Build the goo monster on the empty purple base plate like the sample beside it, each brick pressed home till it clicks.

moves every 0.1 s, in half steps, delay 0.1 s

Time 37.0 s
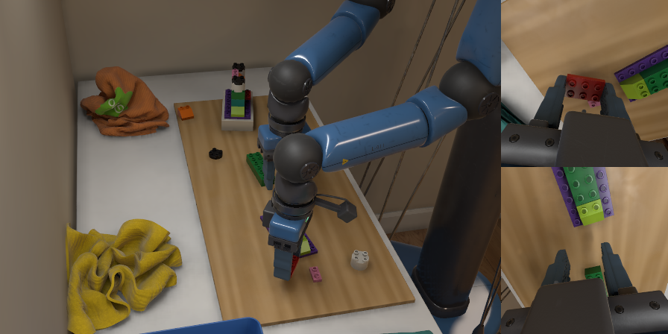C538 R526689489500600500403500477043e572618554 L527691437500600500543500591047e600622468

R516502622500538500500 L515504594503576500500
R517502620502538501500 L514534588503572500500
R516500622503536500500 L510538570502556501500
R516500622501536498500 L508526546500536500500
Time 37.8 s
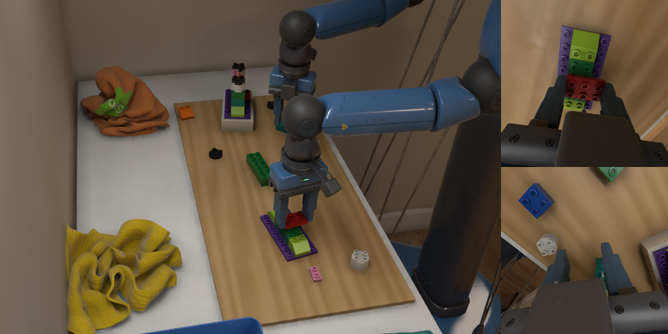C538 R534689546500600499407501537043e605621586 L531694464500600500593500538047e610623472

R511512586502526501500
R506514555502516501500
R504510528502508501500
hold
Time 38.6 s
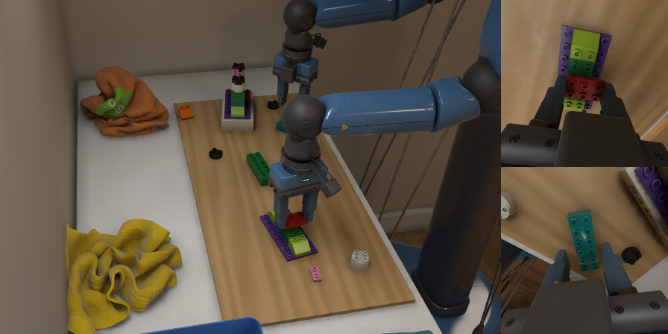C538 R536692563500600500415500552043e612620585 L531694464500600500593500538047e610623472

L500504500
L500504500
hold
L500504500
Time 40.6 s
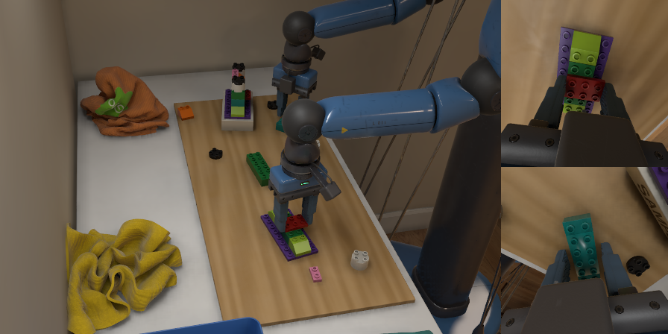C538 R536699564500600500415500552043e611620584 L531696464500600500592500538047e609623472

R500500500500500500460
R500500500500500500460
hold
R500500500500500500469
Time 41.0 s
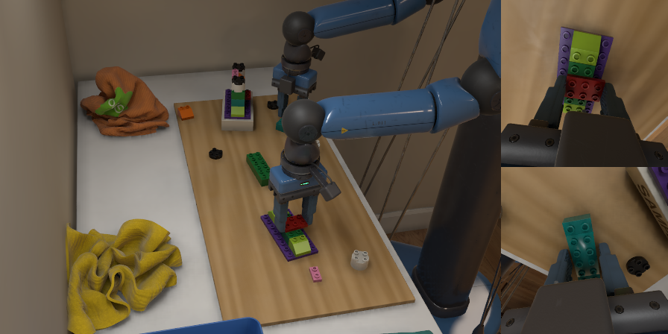C538 R536700564500600500415500552031e611620584 L531696464500600500592500538047e609623472

hold
hold
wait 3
R500484477500494500500 L500486500
R497466450500488500500 L500474497
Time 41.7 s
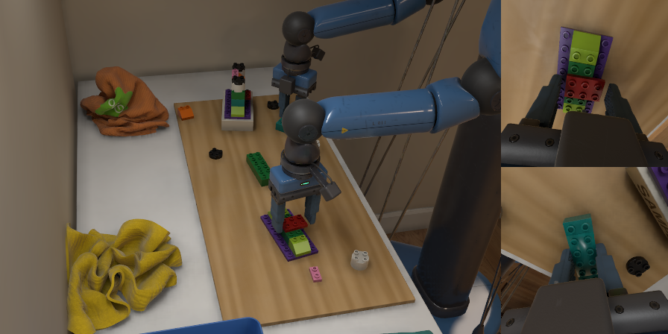C538 R536699563500600500415500552030e610620585 L531696464500600500592500538059e609623472

R493448417500478500500 L505466486
R492438388500470497500 L514464468500500500486
R491454373500466497500 L529476439
R490476370498464499500 L541492413
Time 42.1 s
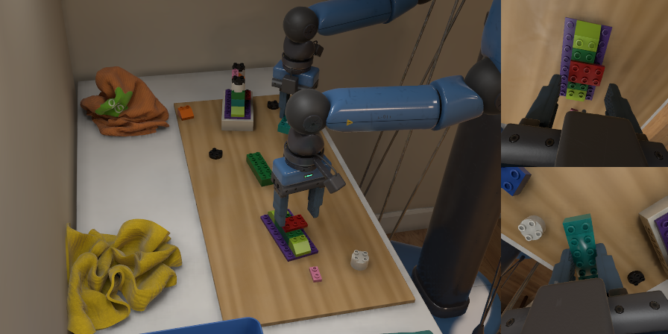C538 R535689546500600501408500538030e603621587 L532689461500600500593500538059e611623473

R490490367498464499500 L546498399501502498500
R490496367498466499500 L550500395
R490500370498466499500 L550500395
R490500370497464500500 L546502399497502500500
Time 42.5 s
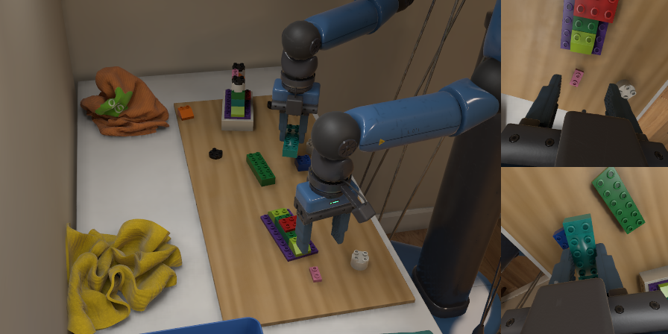C538 R533686518500600501401500512030e587623576 L542688440500600501593499537059e614623474

R489500369497464500500 L535502424
R489500369500464500500 L523500452
R489498372500464500500 L511500476
R491500376498466499500
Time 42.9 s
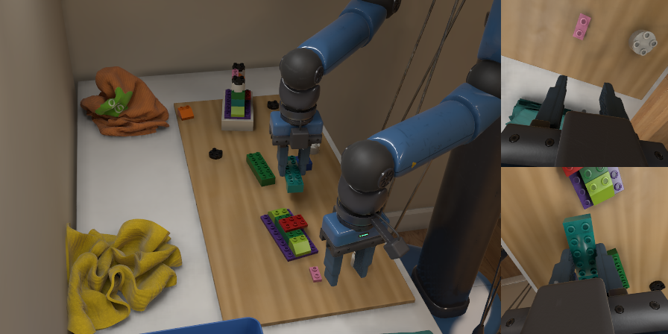C538 R531687489500600501401500485030e574619555 L550688423500600501593500536045e612623473

R491508393498472499500
R491516418497478500500
R495520456497488500500
R498520486
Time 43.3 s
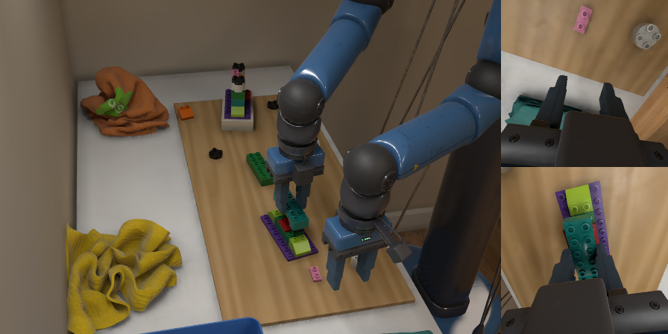C538 R529688465500600501407501463030e565607532 L550688422500600500593500536045e612623473

R500512500
hold
hold
hold
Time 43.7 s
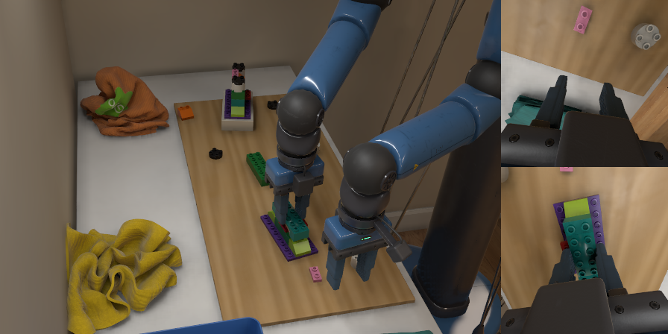C538 R529691463500600500407500462030e564605530 L550688422500600500593500536045e612623473

hold
R499502502
R500504503500498500500
R500504503
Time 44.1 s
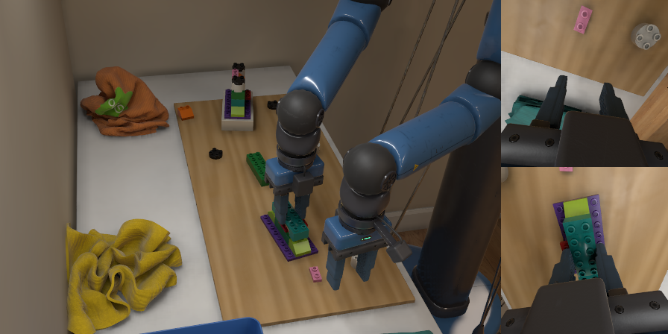C538 R529691463500600500407500462030e564605530 L550688422500600500593500536045e612623473

R499504502
R500504500
R500506500
R500510500
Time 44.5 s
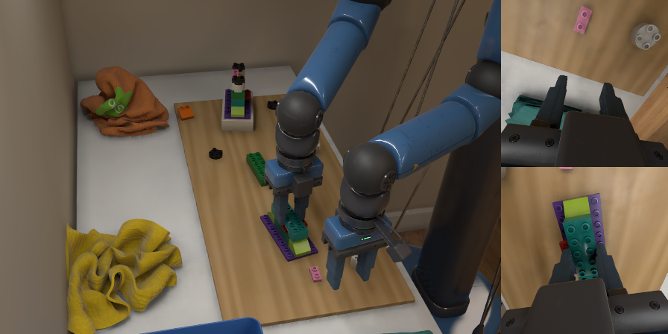C538 R529692464500600500408500461030e563605530 L550688422500600500593500536045e612623473

R500512500
R500516500
R500518500
hold
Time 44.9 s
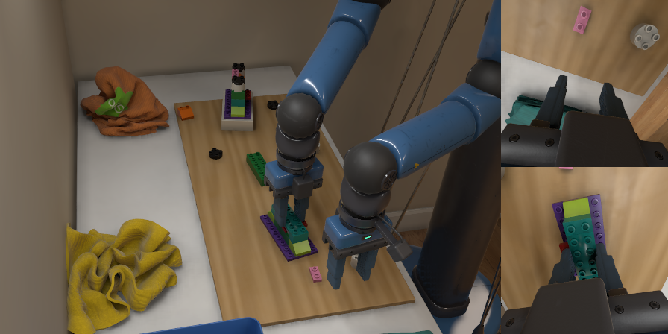C538 R529693464500600500408500461030e563603528 L550688422500600500593500536045e612623473

R500518503
hold
hold
R500508503
R500502503500500500513
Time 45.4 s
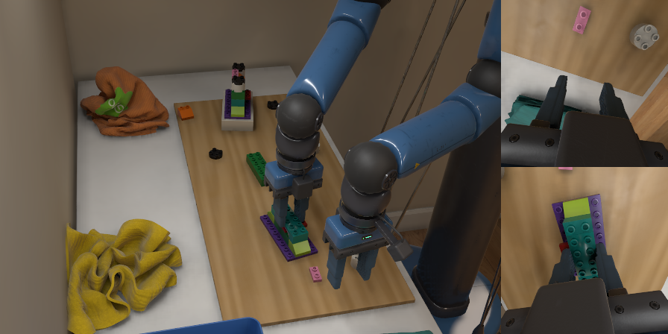C538 R529693463500600500408500461030e563603528 L551688422500600500593500536045e612623473

R502500501
hold
hold
R500494503
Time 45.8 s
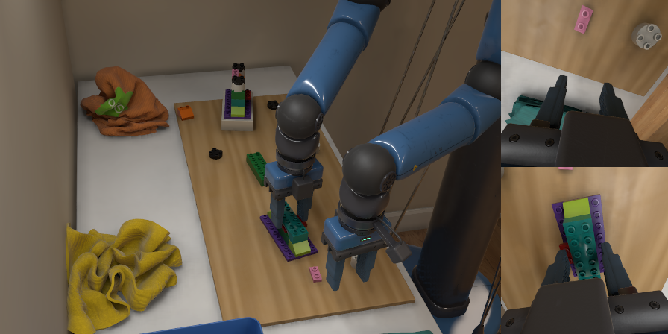C538 R529694463500600500408500461043e563604529 L550688422500600500593500536045e612623473

R496482505500504500500
R492470511500512500500
R481458536500530500500
R466454562500552500500
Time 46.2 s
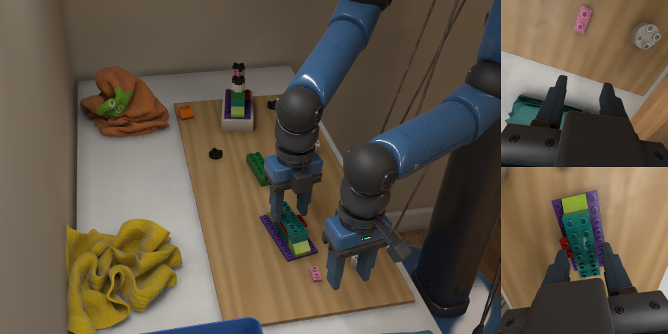C538 R528690465500600500406500465043e564606532 L550688422500600500593500536045e612623473

R457470580500568500500
R453490589500576500500 L499498504
R450500593503578500500 L492498521
R449500591503578500500 L483500542
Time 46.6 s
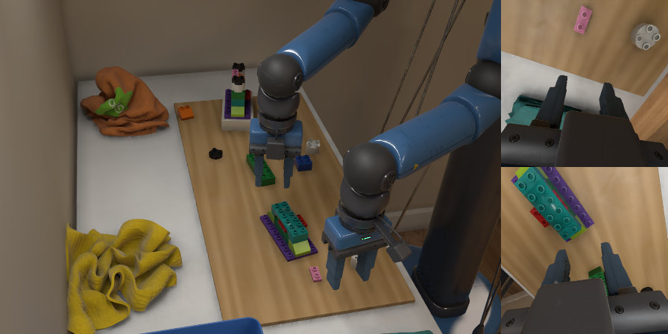C538 R519683481500600499401500513043e566614546 L550688422500600500593500536045e612623473

R447500590500578500500 L471502576
R450500590500578500500 L462500604
R450500593502578501500 L458498619500502500500
R451500591502576501500 L456498622
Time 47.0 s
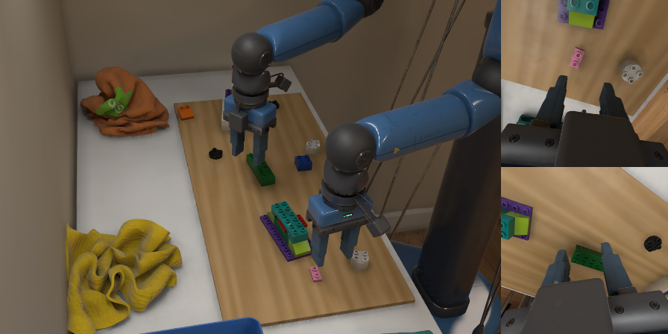C538 R508683501501600500426501567043e566617556 L544688438500600500593500536045e615623474

R450500590502576501500 L456500622
R448500589502578501500 L454500621
R451500588500578500500 L455500619
R450500590500578500500 L454500621503502500500
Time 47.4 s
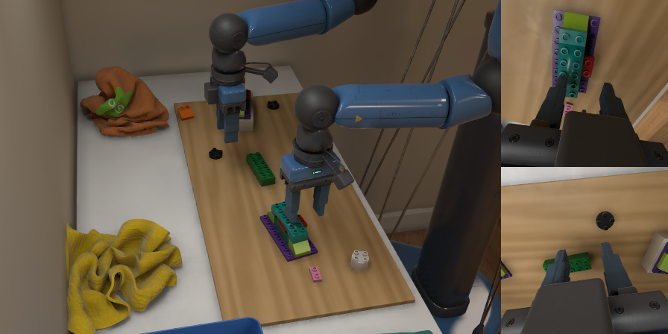C538 R497683522500600500477500597043e564618563 L534688465500600499593500536045e613623473

R450500590502578501500 L453500622
R450500590502576501500 L454500621
R451502591500576500500 L454502621502500501500
R450508590500578500500 L456508615
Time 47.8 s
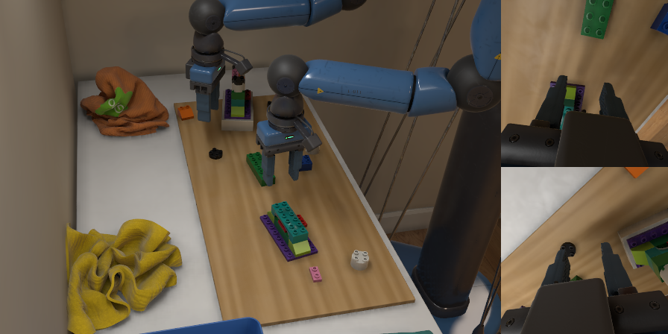C538 R484683544500600500543500590043e559617569 L523688495501600499594500535045e598622476

R450524590502576501500 L467514588
R453536585502572501500 L478518559
R465534563502556501500 L490512527
R477524540502538501500 L497502508
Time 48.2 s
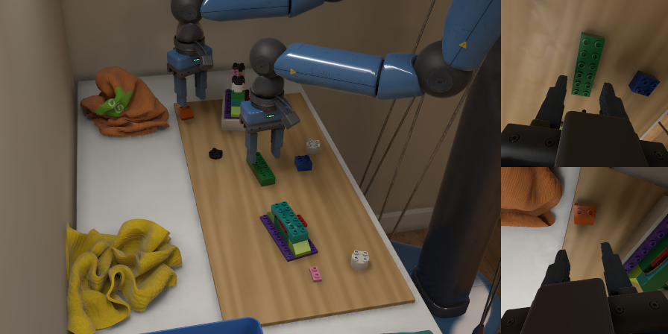C538 R473689563500600500585500553043e550614574 L517692512500600500594500535045e589620482

R490512520502518501500
R498504506500504500500
R500500500500500500500
hold
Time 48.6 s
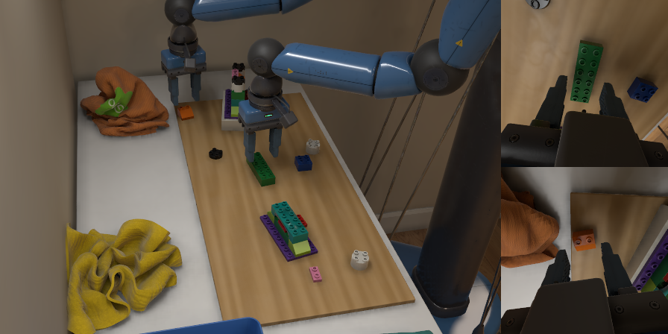C538 R471692567500600500591500542043e548613574 L517692512500600500594500535045e589620482

L500502500
L499516502500502500500
L499532502
L499536502
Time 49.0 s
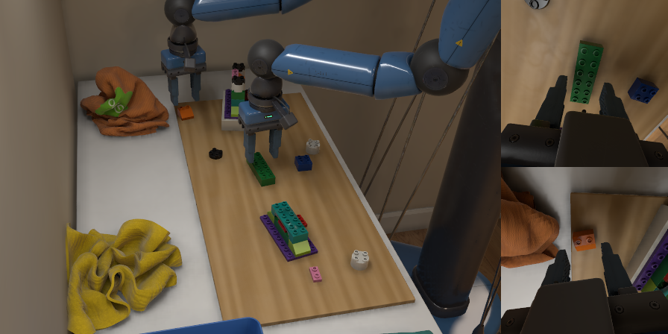C538 R471692567500600500591500543043e548613574 L516694512500600500594500534045e588619482

L499534502
L500526500
L502516501
L500508500
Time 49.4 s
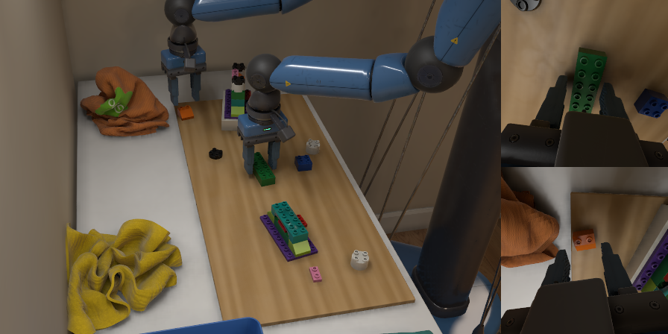C538 R471692567500600500590500543043e548613574 L516701513500600500594500534045e587619483

hold
hold
L500498500500500500460
L502498501500500500460
R500498500 L502500501500500500460
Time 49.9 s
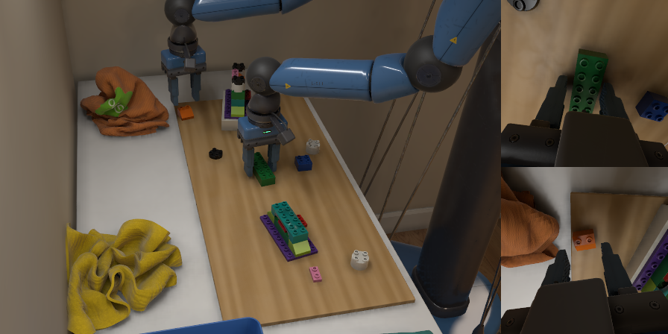C538 R471692567500600500590500543043e548613574 L516702513500600500594500534045e586619483

hold
L500500500500500500462
hold
hold
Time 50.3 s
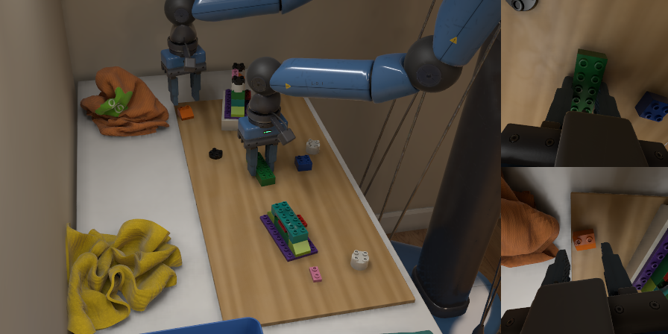C538 R471692567500600500590500543043e548613574 L516702513500600500594500534031e587619483

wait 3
L506484479
L511468456500498500500
L521448423
L527430395500498500500
